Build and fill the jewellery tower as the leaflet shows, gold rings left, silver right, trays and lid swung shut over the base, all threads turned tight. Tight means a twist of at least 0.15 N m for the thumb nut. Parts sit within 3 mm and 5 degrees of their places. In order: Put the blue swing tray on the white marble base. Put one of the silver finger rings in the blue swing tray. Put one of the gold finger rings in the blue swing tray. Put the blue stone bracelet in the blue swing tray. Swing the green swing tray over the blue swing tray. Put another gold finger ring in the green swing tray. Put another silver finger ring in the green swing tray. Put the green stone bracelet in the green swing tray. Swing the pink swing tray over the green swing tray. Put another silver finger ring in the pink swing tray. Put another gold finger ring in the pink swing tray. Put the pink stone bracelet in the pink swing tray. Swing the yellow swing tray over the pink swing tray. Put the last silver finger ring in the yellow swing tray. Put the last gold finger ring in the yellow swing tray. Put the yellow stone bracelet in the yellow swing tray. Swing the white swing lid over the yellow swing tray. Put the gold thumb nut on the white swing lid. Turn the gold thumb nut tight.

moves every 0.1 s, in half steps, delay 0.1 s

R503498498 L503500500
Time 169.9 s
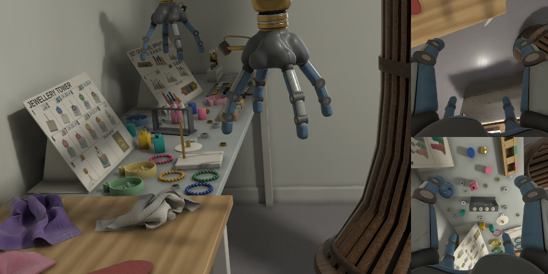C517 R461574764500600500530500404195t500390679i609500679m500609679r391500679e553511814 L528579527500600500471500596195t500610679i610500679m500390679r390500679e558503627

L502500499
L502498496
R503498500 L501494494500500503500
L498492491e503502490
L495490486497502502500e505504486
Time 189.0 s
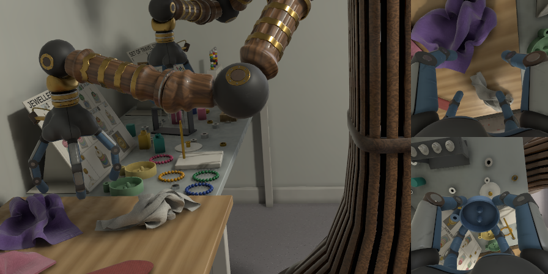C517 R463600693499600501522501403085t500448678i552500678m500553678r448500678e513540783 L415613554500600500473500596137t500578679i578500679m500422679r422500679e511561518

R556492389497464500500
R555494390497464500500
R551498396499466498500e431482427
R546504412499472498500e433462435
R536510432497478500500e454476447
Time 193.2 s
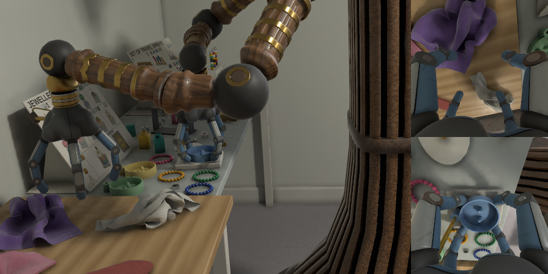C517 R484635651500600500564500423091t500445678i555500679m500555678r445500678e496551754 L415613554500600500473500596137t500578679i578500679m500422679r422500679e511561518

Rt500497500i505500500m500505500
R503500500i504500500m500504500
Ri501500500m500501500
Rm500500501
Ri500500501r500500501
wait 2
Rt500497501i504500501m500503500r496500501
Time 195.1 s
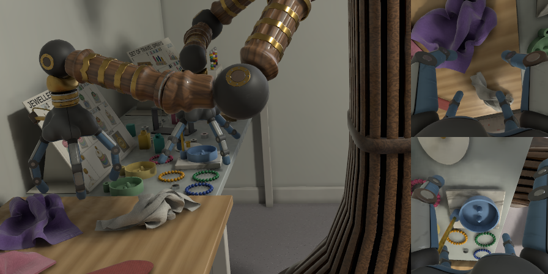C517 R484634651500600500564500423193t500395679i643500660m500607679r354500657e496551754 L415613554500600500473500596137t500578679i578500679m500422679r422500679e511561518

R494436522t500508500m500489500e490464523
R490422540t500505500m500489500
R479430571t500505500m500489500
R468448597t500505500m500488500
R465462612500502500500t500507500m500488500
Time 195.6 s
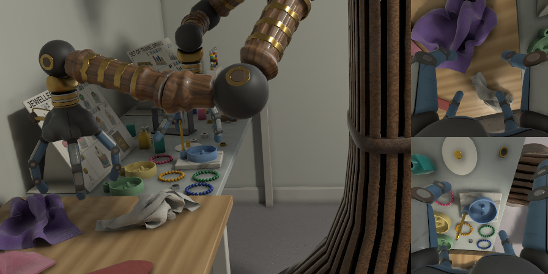C517 R481619660499600500564500423164t500407679i643500660m500590679r354500657e496542763 L415613554500600500473500596137t500578679i578500679m500422679r422500679e511561519

R464472615t500507500m500488500
R463476616t500508500m500488500
R462478615t500508500m500488500
R463478616502502499500t500508500m500488500
R463478616t500508500m500488500e550454560
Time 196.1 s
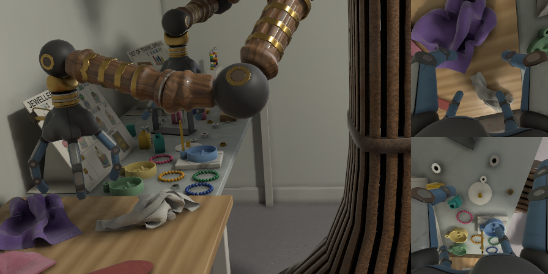C517 R470611691499600499563500422134t500419679i643500660m500572679r354500657e510531787 L415613554500600500473500596137t500578679i578500679m500422679r422500679e512561518

R463478616t500508500m500488500
R463478616t500508500m500488500
R462476615500502500500t500511500m500488500
R462476615t500512500m500488499
R464478615t500512500m500488494
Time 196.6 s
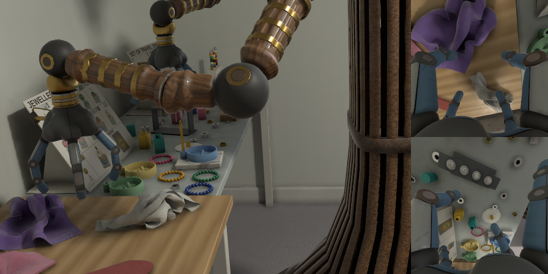C517 R458605722500600499562500422102t500432679i643500660m500554679r354500657e525520802 L415613554500600500473500596137t500578679i578500679m500422679r422500679e512561518

R463478613501502502500t500513500m500488490e531466524
R463478613t500513499m500493493
R463484613t500514494m500495493
R466502607t500513489m500496494
R468526597
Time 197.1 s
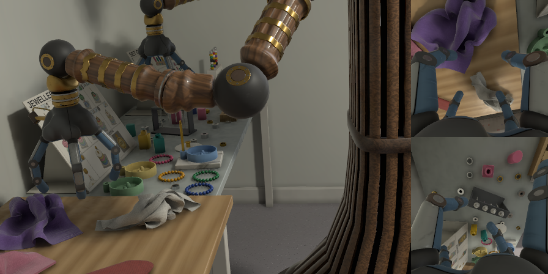C517 R448600753500600499562499421065t500454677i643500660m500538669r354500657e535512809 L415613554500600500473500596137t500578679i578500679m500422679r422500679e511561518

R477564573501502502500t500505494e498522494
R487594545t500504496
R493610520t500502500i501500499m500496498r502500502
R499612506t500499501i503500497m500500499r501500500
R503600498t500501498
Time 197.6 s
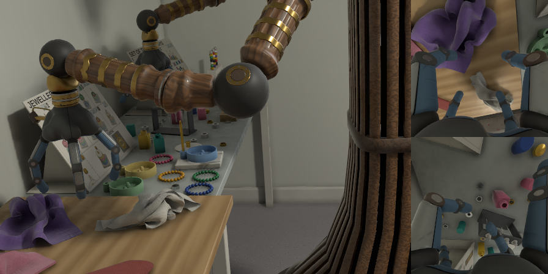C517 R441618771500600499561499421050t500465667i643500660m500534664r354500658e536521807 L415613554500600500473500596137t500578679i578500679m500422679r422500679e511561518

R502578496t500501497i505500496m500502501r498500498e484540479
R502554496r497500497
R502532496i503500497r497500497
Rr495500496
R503502498r497500497
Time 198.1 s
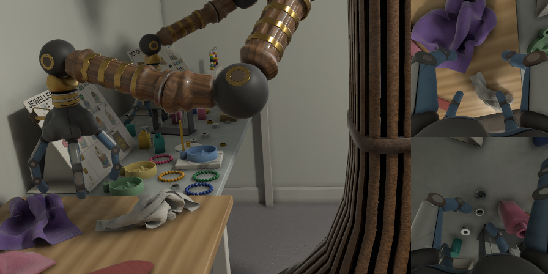C517 R441638771500600499561500421050t500465665i646500657m500535664r359500662e535531803 L415613554500600500473500596137t500578679i578500679m500422679r422500679e511561518

hold
Rr495500496
Rr497500497
hold
Rr495500496
Rr495500496
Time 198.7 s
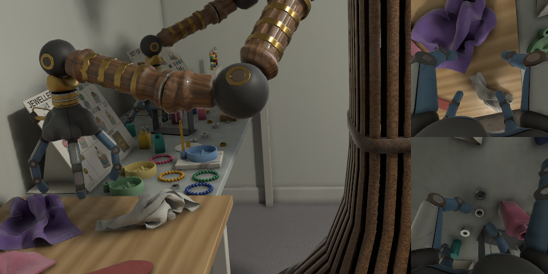C517 R441638771499600500561500421050t500465665i646500657m500535664r359500662e535531803 L415613554500600500473500596137t500578679i578500679m500422679r422500679e511561518

Rt500503498m500497499r495500495
R502508499t500508498m500491499r497500497
R500516497502500499500t500511499m500488499
R500520497m500489499
R502518499500500500500m500488499
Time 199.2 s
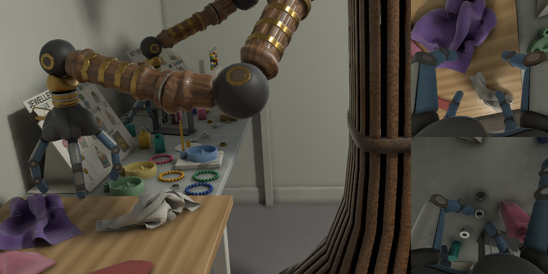C517 R441641770500600500561500421032t500474663i646500657m500526664r354500658e534532801 L415613554500600500473500596137t500578679i578500679m500422679r422500679e511561518

R503512500t500504499m500494499
R503506500t500506500m500495500
Rt500505500
Rt500505500m500498500
Rt500501498i498500501m500497497r501500501
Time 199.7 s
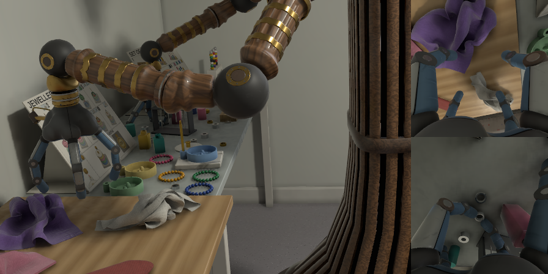C517 R441643771500600500561500421017t500481663i646500657m500518663r354500658e534534801 L415613554500600500473500596137t500578679i578500679m500422679r422500679e511561518

Rt500502497i493500506m500494496r507500506
Ri492500506
R500494500t500503498i492500506r508500506
R502486499i492500506r508500506
R502470499i492500505r508500506
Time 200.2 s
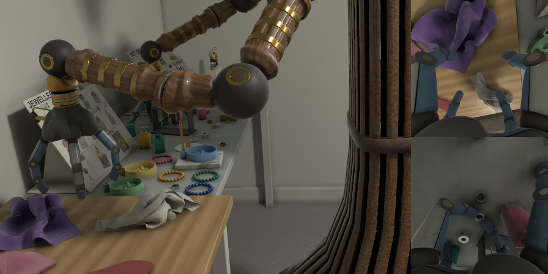C517 R441643771500600500561500421015t500481662i638500663m500516662r361500663e534534801 L415613554500600500473500596137t500578679i578500679m500422679r422500679e511561518

R502452499i492500505r508500505
R502422496i493500505r508500505e497458515
R503398488500498500500i495500503r507500504e497444520
R503384470500496500500i494500504r508500504e492442516
R504388449499494498500i494500504e484448509
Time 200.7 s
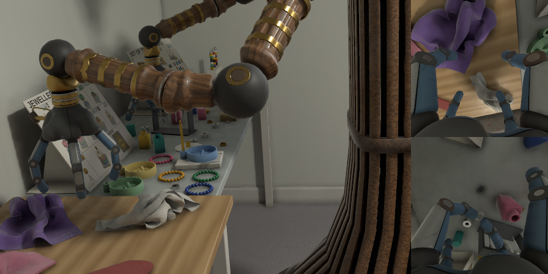C517 R441627770499600500561501421014t500481662i627500671m500516662r373500671e535525805 L415613554500600500473500596137t500578679i578500679m500422679r422500679e511561518

R508414418499490498500e470462497
R510444392499486498500e456478486
R515470375499484498500
R520486371499484498500
R527494371499484498500
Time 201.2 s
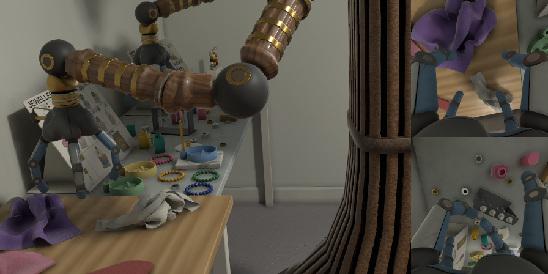C517 R444607746499600500569501428014t500481662i622500675m500516662r379500674e529516805 L415613554500600500473500596137t500578679i578500679m500422679r422500679e511561518

R531496373499484498500e441510462
R535500375499484498500e441512459
R539506377500484500500e442520454
R545518380500484500500e444528450
R546528385499482498500e446532446
